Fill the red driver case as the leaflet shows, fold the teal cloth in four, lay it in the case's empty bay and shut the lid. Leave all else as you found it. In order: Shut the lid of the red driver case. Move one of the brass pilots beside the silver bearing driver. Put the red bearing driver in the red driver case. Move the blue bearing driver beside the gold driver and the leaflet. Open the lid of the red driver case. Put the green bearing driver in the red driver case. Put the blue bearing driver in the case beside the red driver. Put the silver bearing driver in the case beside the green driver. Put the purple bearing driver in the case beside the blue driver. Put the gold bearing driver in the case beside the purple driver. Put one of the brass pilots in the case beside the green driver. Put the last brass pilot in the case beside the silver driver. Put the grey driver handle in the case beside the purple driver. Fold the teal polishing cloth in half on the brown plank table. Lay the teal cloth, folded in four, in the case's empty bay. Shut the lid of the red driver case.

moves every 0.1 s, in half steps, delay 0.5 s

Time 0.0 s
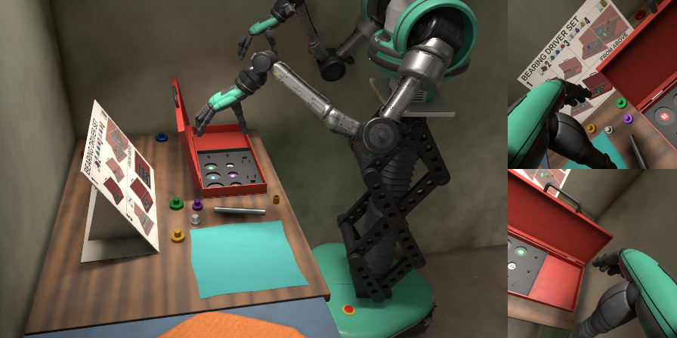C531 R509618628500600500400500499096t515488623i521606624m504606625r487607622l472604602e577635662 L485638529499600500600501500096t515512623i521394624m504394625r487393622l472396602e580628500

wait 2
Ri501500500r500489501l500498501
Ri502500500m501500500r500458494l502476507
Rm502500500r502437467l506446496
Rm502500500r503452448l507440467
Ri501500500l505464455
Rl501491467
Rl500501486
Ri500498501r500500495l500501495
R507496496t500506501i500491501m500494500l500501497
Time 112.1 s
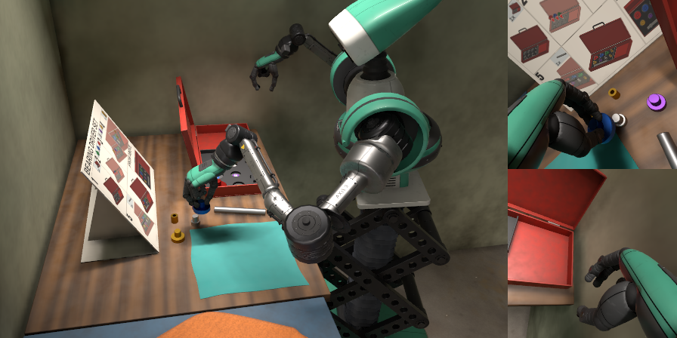C531 R515652648500600500404500527036t515521625i524572626m506572625r490540566l479540559e608651656 L473680509500600500600500507009t515466623i523443625m506441625r490457556l478458551e533650434

L509504600502536499500
L494506606500536500500
L479508609500536500500e466496580
L469508610502536499500e469490581
L467508595503532501500e476488570
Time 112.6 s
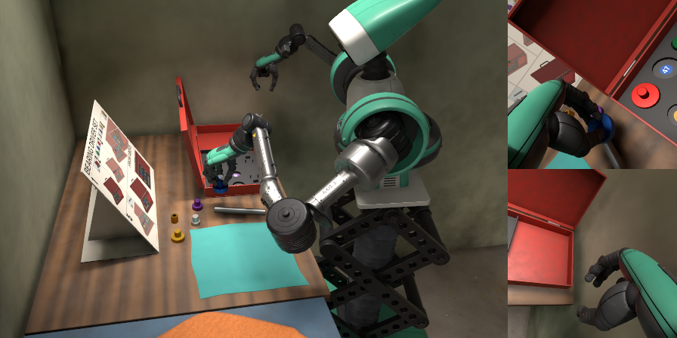C531 R516652648500600500404500527036t515521625i524572626m506572625r490540566l479540559e608651656 L484680537500600500596500470009t515466623i523443625m506441625r490457556l478458551e524655449

L473506572503524501500
L482504542501514502500
hold
L496500502503502501500
Lt499484495
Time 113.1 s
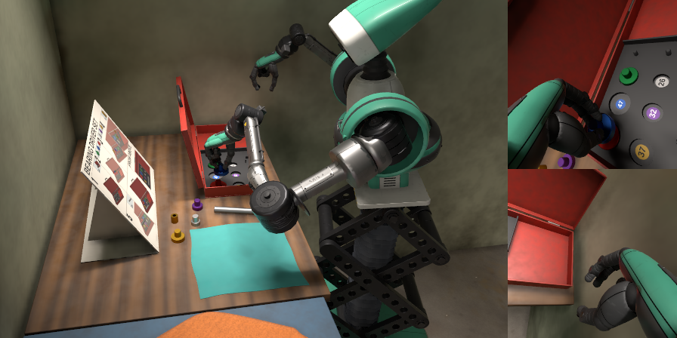C531 R515652648500600500404500527036t515521625i524572626m506572625r490540566l479540559e608650656 L480682563501600499582499442009t515466623i523443625m506441625r490457556l478458551e516654469

hold
L500502500
L500516500
L501532502
L501542502
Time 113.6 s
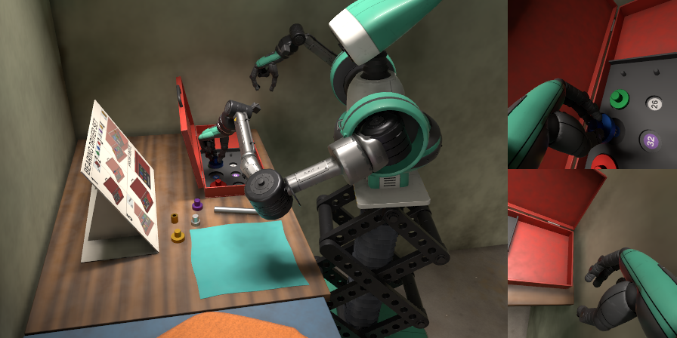C531 R516652648500600500404500527036t515521625i524572626m506572625r490540566l479540559e608650656 L477683571500600500576500435009t515466623i523443625m506441625r490457556l478458551e515653473

L499540503
L500536500
L500528500
L502516499
L502506499
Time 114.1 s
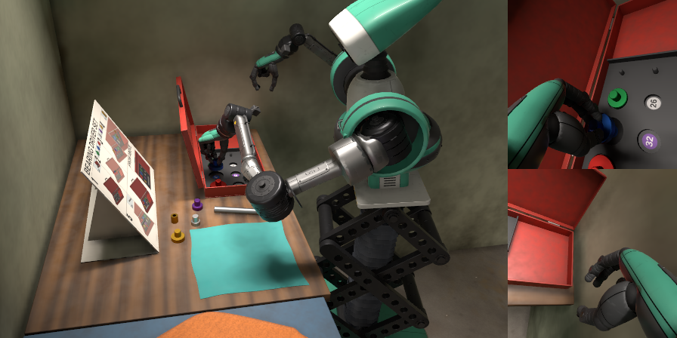C531 R516652648500600500404500527036t515521625i524572626m506572625r490540566l479540559e608651656 L477687571500600500576500435010t514467624i523443624m506441625r490457556l478458551e516655473

hold
hold
hold
Lt500491497i500503499m500505498
L500498500t500499500i500500501m500501500
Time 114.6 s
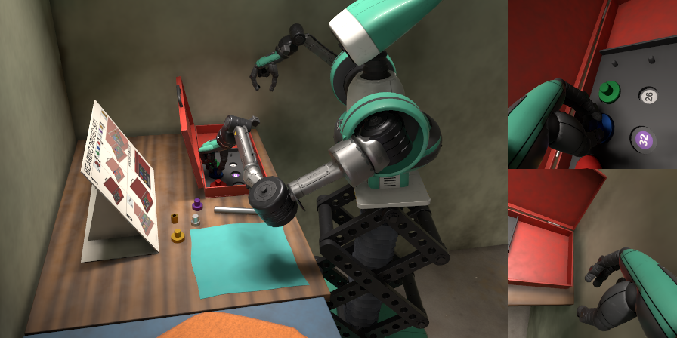C531 R516652648500600500404500527036t515521625i524572626m506572625r490540566l479540559e608650656 L477694571500600500576500435010t514467624i523443624m506441625r490457556l478458551e517658473

L500496500t500501500i500499500m500499500
L500492500t500501500i500498500m500498500
L500476500t500502499i500498499m500498499
L503458496t500502500i500497500m500497500
L521448480500502500500t500507500i500491500m500492500r500502504l500501503
L541452457500504500500t501503500i500495500m500496500r500501503
L558472430499506498500t501506500i500492500m501493500r500502507l501502506e513492427
